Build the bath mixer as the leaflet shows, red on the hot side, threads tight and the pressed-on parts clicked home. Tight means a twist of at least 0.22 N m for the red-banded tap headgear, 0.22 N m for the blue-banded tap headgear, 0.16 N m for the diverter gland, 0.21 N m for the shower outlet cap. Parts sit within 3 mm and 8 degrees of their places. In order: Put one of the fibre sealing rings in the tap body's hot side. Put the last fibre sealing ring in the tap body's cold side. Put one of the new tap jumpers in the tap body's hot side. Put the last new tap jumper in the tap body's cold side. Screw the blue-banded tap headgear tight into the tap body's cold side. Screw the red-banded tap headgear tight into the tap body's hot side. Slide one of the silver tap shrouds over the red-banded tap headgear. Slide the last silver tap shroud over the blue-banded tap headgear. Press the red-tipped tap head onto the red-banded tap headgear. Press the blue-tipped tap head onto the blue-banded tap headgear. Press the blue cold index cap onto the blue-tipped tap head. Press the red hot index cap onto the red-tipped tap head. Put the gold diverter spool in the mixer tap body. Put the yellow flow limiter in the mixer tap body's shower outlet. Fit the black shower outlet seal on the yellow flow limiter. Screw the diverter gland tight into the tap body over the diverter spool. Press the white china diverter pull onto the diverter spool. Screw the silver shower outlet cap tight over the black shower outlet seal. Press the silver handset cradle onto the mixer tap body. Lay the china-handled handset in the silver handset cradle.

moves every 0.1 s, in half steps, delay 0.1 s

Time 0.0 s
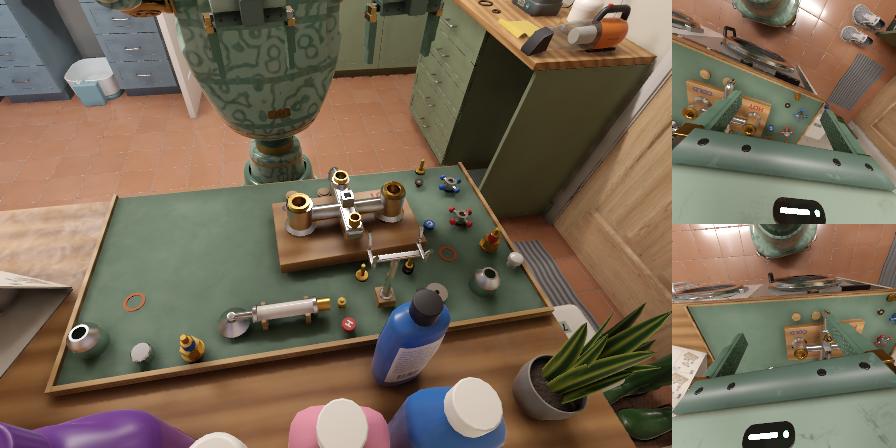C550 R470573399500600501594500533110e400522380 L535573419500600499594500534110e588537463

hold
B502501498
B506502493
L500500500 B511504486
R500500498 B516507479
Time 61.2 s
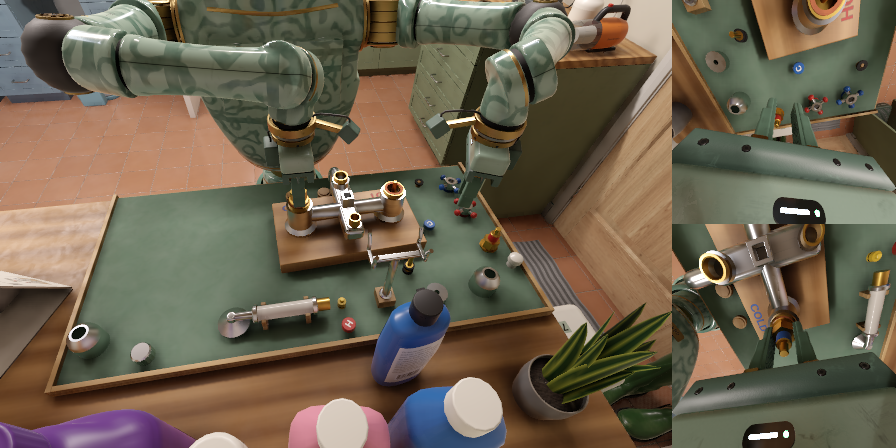C550 R489610356500600500498500400026e416552363 L562605355500600500525500597022e595558418

R502500500502602498500e501524494
R500500500500602498500
R500500498500602498500
R500500498500602498500
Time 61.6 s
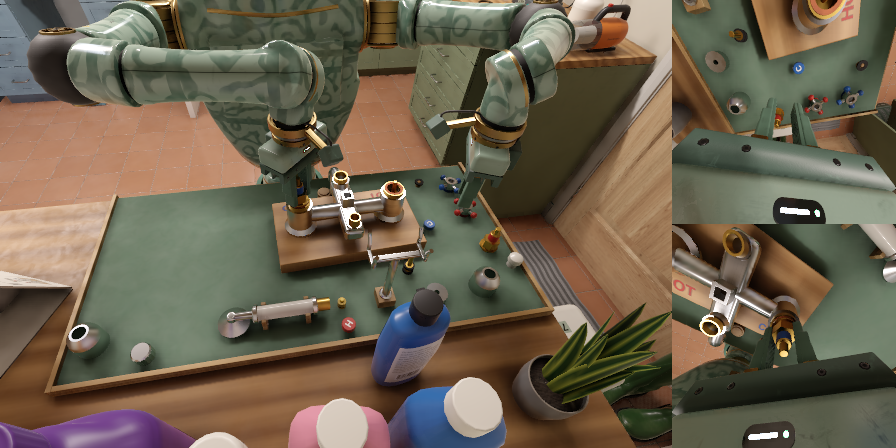C550 R489610356500600500429500429026e416556362 L563605355500600500525500597022e595558418

R500500498500600498500
R500500498500600498500
R500500498500602498500
R500500498500602498500e503528496
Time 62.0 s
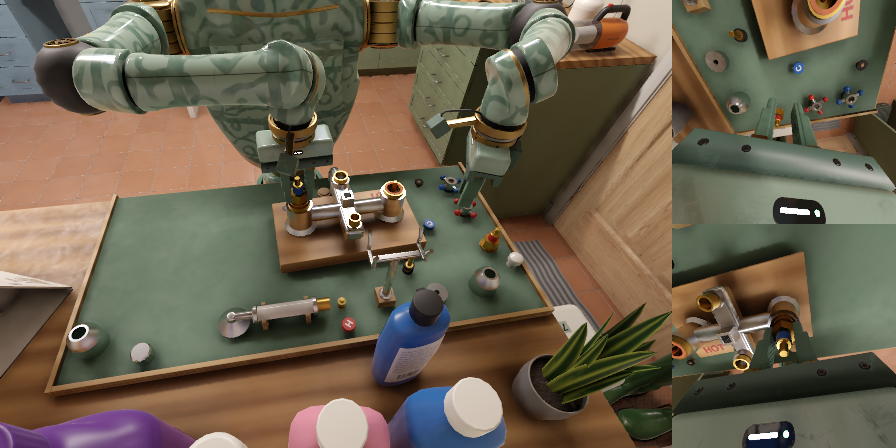C550 R489610356500600500400500498026e417559361 L563605355500600500525500597022e595558418

R500500498500602498500
R500500498500602498500
R500500498500602498500
R500500498500602498500
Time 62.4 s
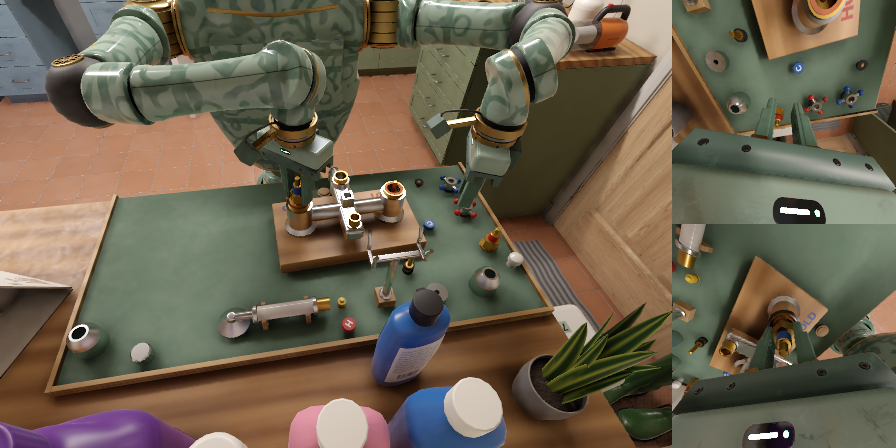C550 R489610356499600500433499574026e417564361 L563605355500600500525500597022e595558418

R500500498501594496500
R498500498500558498500
R498498498500522498500
hold
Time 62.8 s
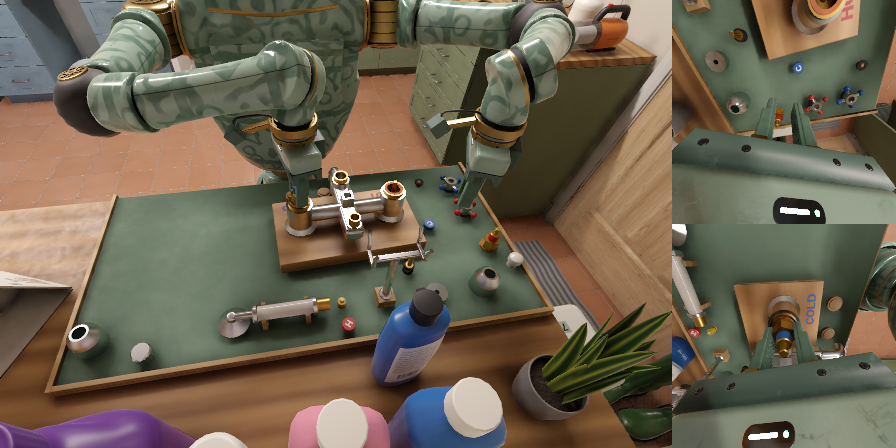C550 R489610356500600500463499593026e418567361 L563605355500600500525500597022e595558418

hold
R498498498500498498511
hold
hold
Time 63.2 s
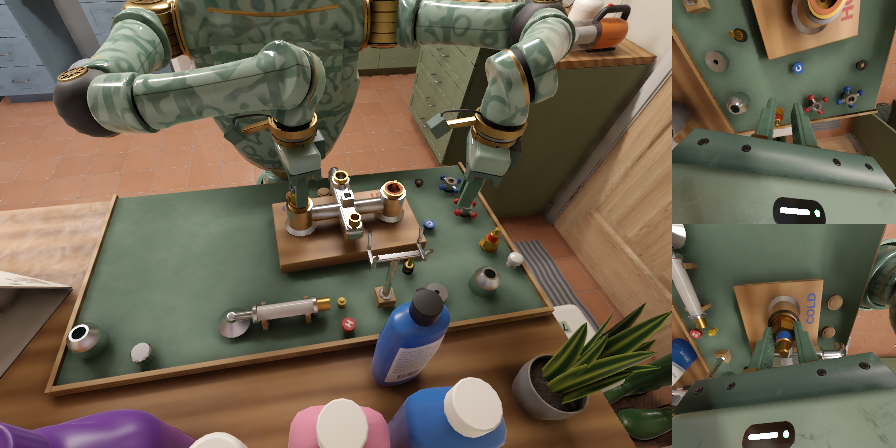C550 R489610356500600501463500593037e417567361 L563605355500600500525500597022e595558418

R500500500
R502500502498494500500
R500500502498458500500
R500498502500418500500
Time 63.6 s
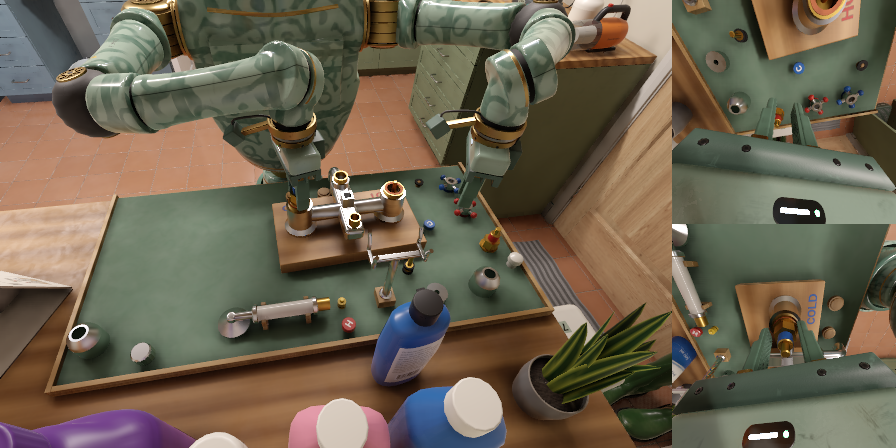C550 R489610356501600500452500587037e417567361 L563605355500600500525500597022e595558418

R500498502500402500500
R500498502500400500500e498484502
R500498502498398500500
R500500500498398500500
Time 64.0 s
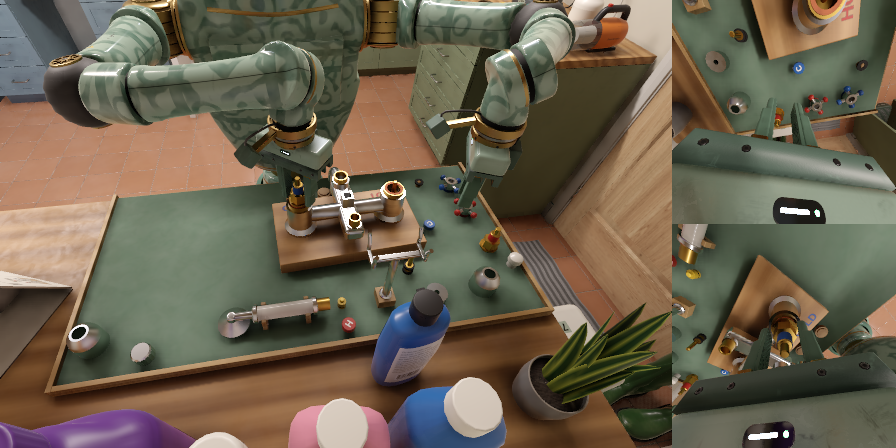C550 R489610356501600500402501521037e417562361 L563605355500600500525500597022e595558418

R498500502500400500500
R500498502500400500500
R500498502498398500500
R500498502498398500500
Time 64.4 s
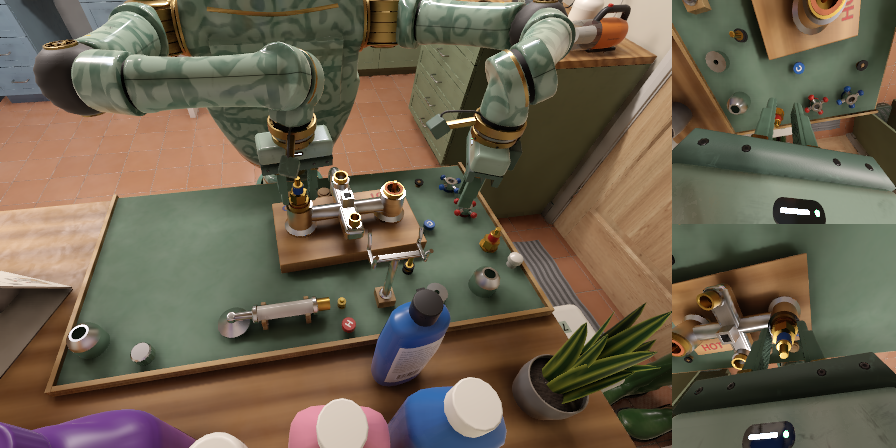C550 R489610356501600500410501457037e416558362 L563605355500600500525500597022e595558418

R500498500500400500500
R500498500500400500500
R500498502498398500500
R498500502498398500500
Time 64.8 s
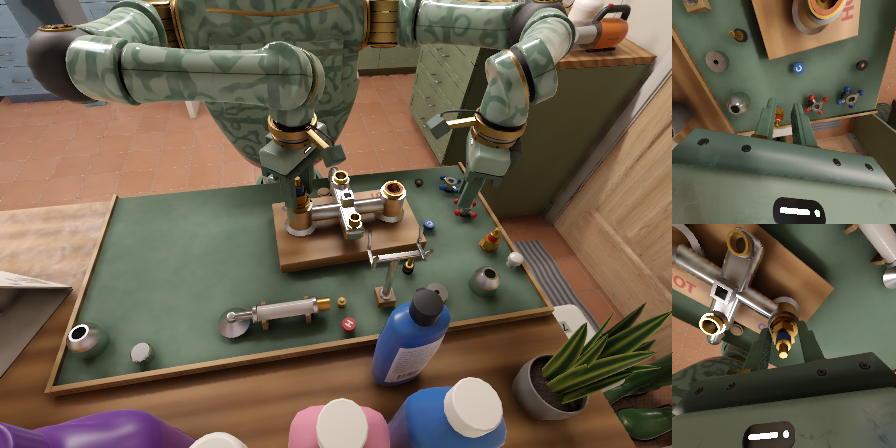C550 R489610356500600500465500406037e416553363 L563605355500600500525500597022e595558418

R500498502500400500500e500492502
R500498502500400500500
R500500502500398500500
R500500500500398500500
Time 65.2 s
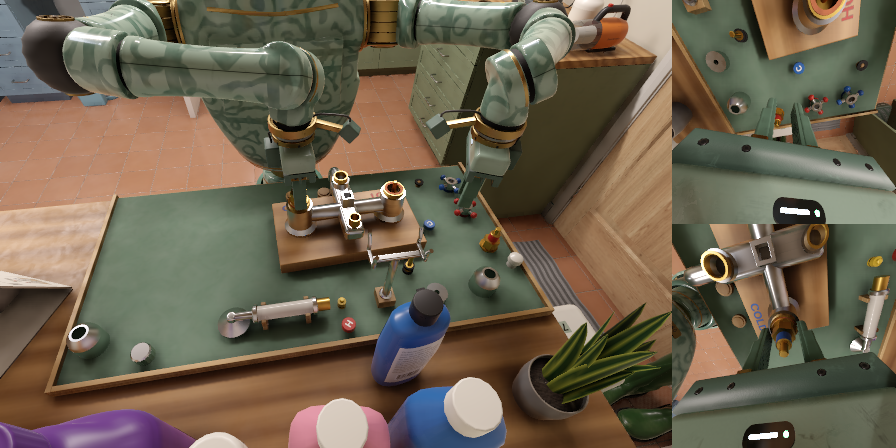C550 R489610356500600500539500408037e416551363 L563605355500600500525500597022e595558418

R500498500500400500500
R500498500498400500500
R498498502498398500500
R500498502500406500500
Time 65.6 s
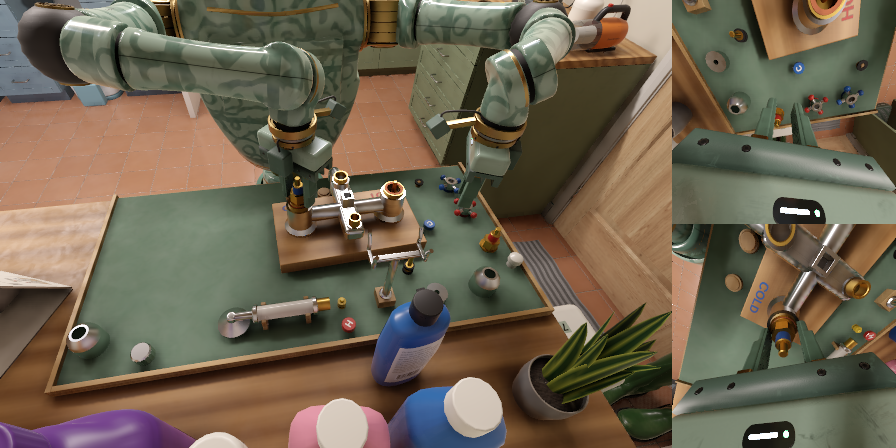C550 R489610356501600500595499469037e416548364 L563605355500600500525500597022e595558418

R500500502500442500500
R500500500500478500500
hold
R500498502500502500463
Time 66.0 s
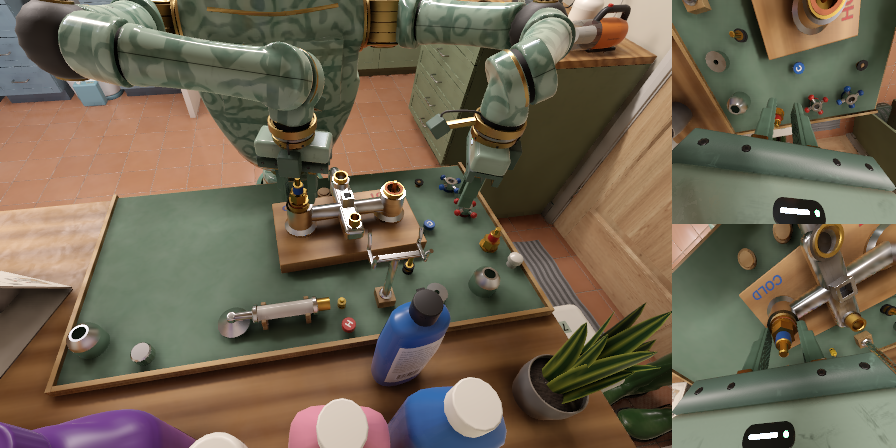C550 R489610356500600500599500486037e417547364 L563605355500600500525500597022e595558418

R500498502500502500500
hold
hold
R500498502500506500500
R500498502500542500500
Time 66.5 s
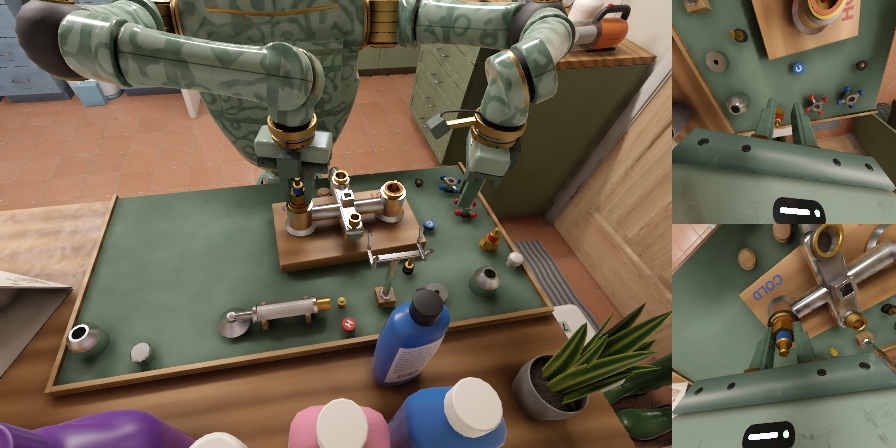C550 R489610356500600500599500484025e417547364 L562605355500600500525500597022e595558418

R500500502500582500500
R500500502500600500500e497516495
R500500500500602500500 Le500508498
R500500500502604500500
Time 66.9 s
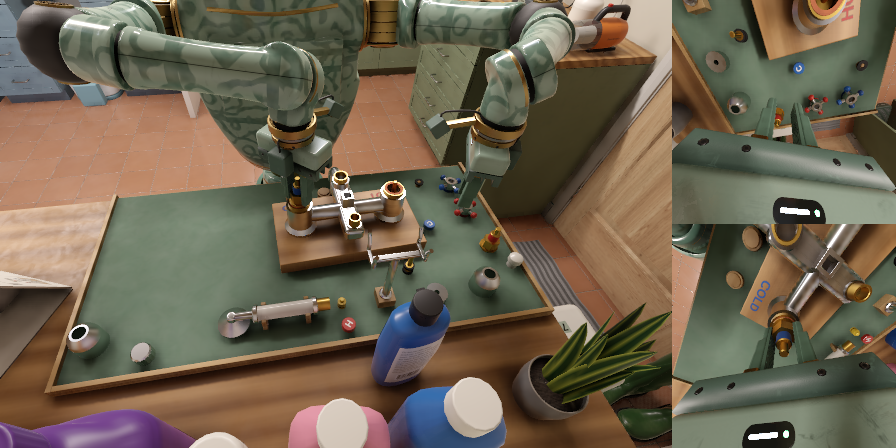C550 R489610356500600500567500425026e416550363 L562605355500600500525500597022e595558418

R500500500502604498500
R502500500500602498500
R502500500500602498500
R502500500500604498500
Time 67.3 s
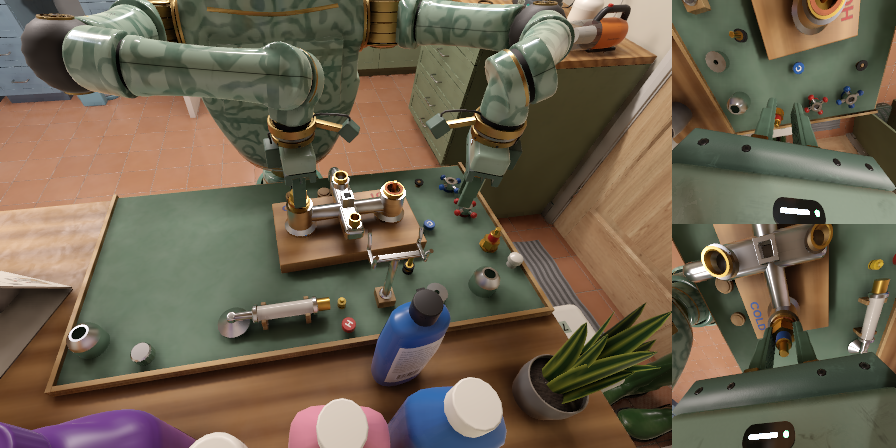C550 R489610356500600500505500400026e416552363 L562605355500600500525500597022e595559418

R500500500500604498500
R500500500500602498500
R500500498502602498500e497522495
R500500498502604498500
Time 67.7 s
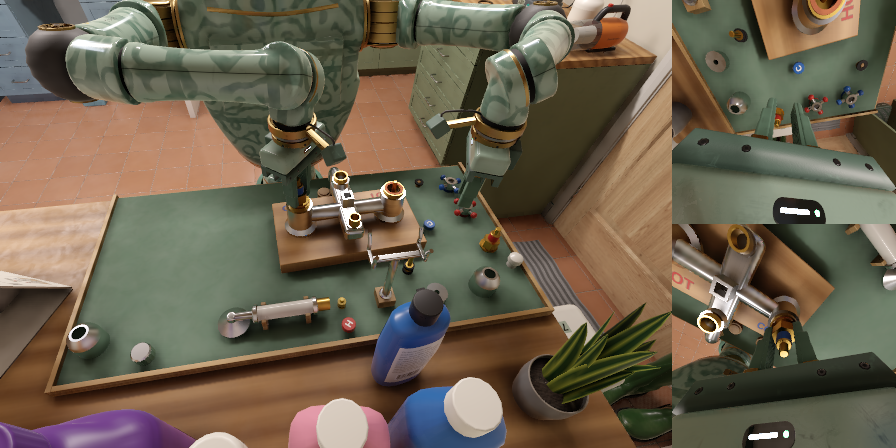C550 R489610356500600500427500432026e416556362 L563605355500600500525500597022e595559418

R500498498500604498500
R500498498500604498500
R500498498500602498500e501528496
R500498498500602498500
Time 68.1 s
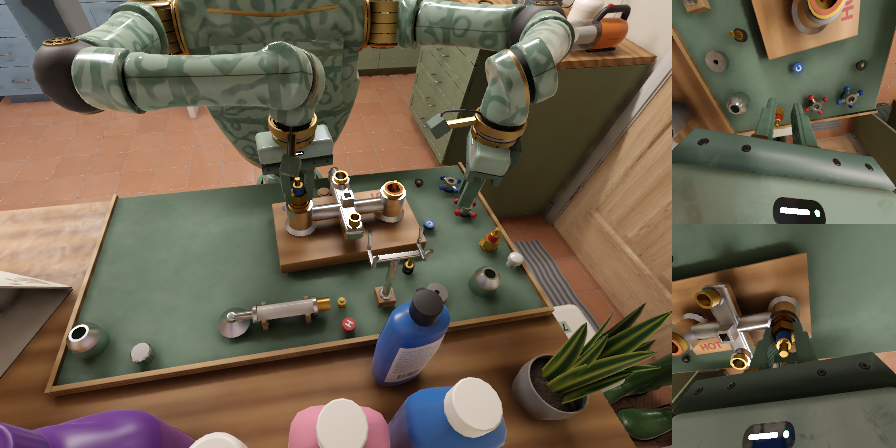C550 R489610356500600500400500502026e417560361 L563605355500600500525500597022e595559418

R500498498500604498500
R500498498500604498500
R500498498500604498500
R500498498500602498500
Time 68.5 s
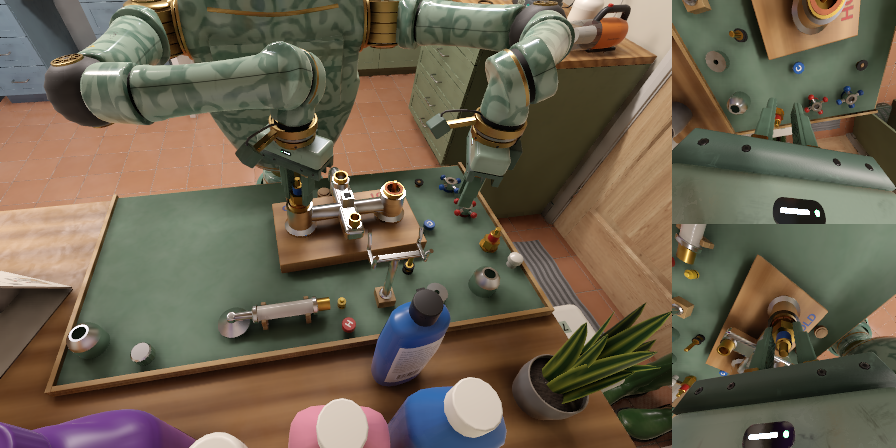C550 R489610356499600500430499572026e417565361 L563605355500600500525500597022e595559418

R500498498500602498500
R498498498500604498500
R498498498501596496500
R498498498498560498500
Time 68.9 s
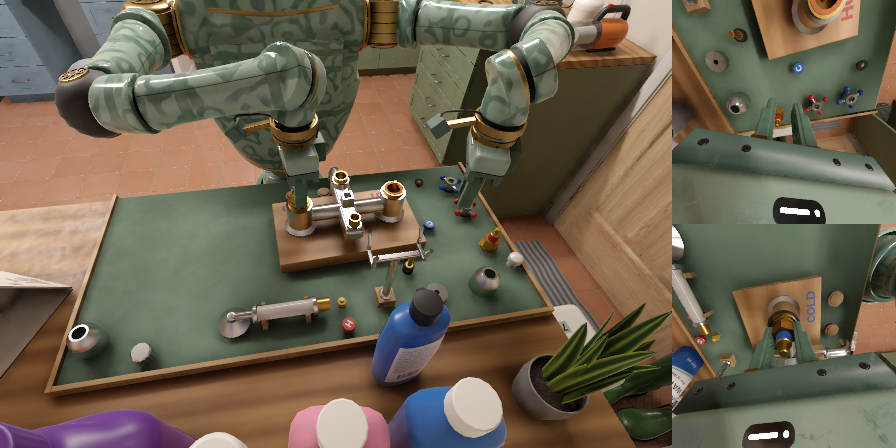C550 R489610356499600501490499599026e418569361 L563605355500600500525500597022e595559418

R498498498498522498500
hold
hold
R498498498500504498513
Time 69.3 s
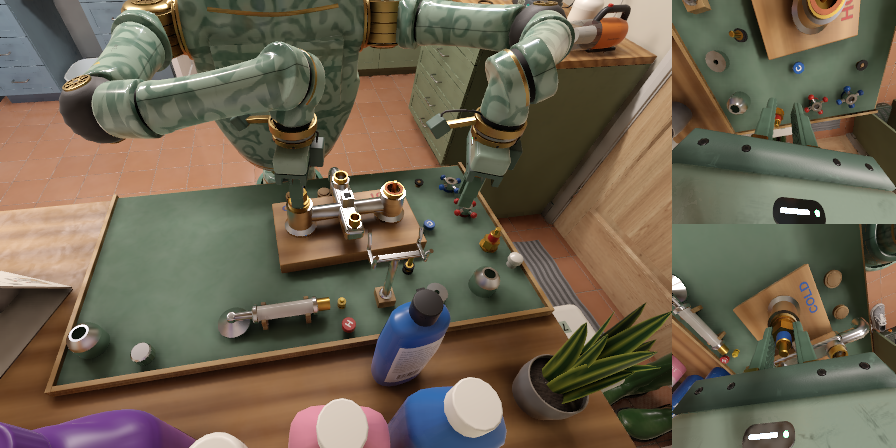C550 R489610356500600500506500600026e418570361 L563605355500600500525500597022e595559418

hold
hold
hold
R502492502 L504502501500492500522
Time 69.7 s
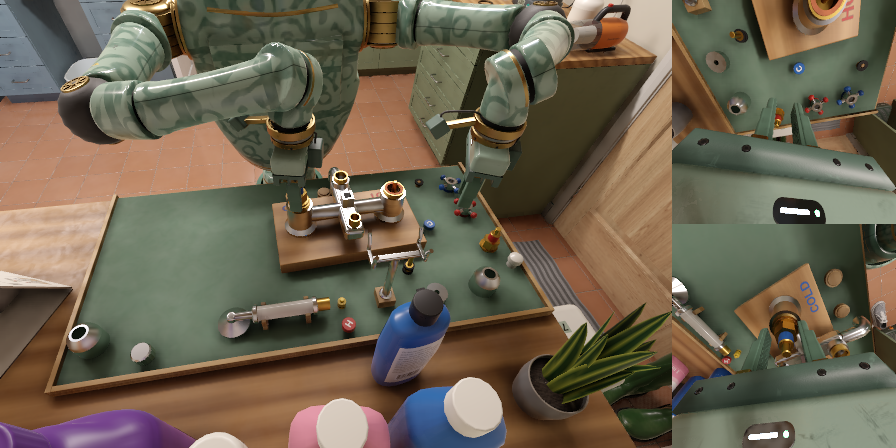C550 R489610356501600501508499600039e418570361 L563605355500600500525500597022e595559418

R500478502 L508506499500478500500
R500464502 L519512497500458500500
R500454502 L529516494500436500500
R498446500 L535516493500420500500
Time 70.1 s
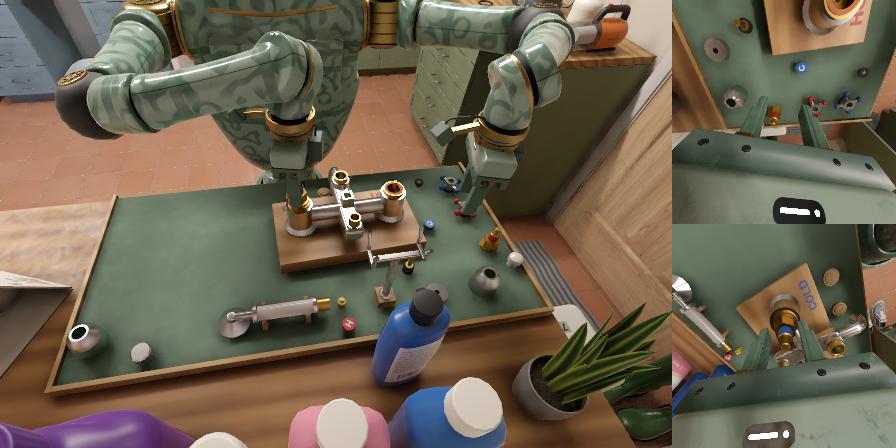C550 R489603356501600501508499600039e418566361 L566607354500600500495500600044e596561418

R494442497 L538516492500412498500
R485456490 L538516492500410498500
R473482480 L540516492500410500500
R459508465e466510497 L540516490498412500500
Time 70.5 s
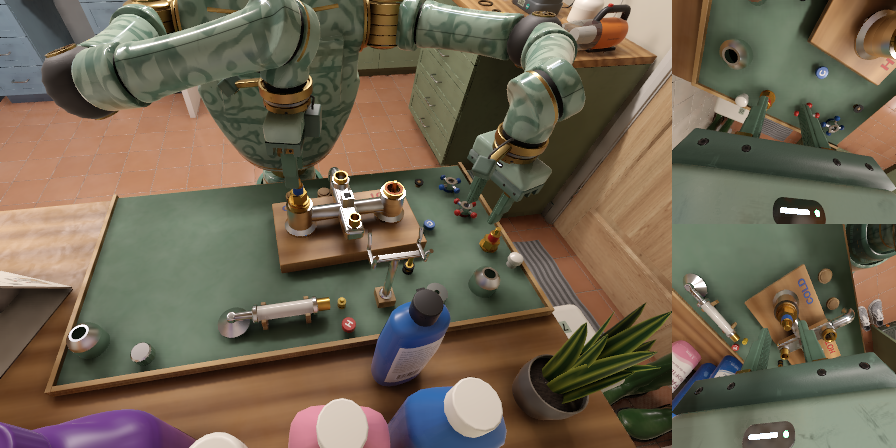C550 R487595354501600501508499600039e416559361 L574611352500600501440500580044e597565419

R447526453e454520497 L538516492500414498500
R439534448e450522498 L530514492500428498500
R439534448e451520501 L521510495498448498500
R450530458 L512508498500470500500
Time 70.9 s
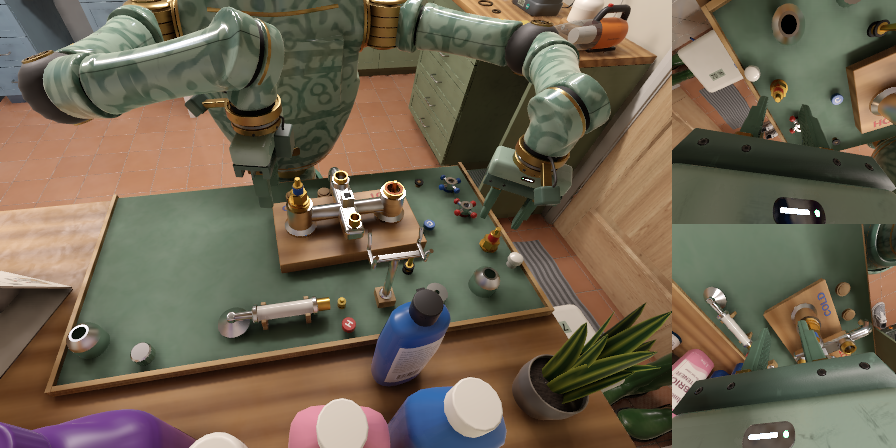C550 R474602342501600501508499600039e405564361 L582614350500600500405500530044e598568420

R464522470 L506502499500488500500
R478514482
L500500502
hold
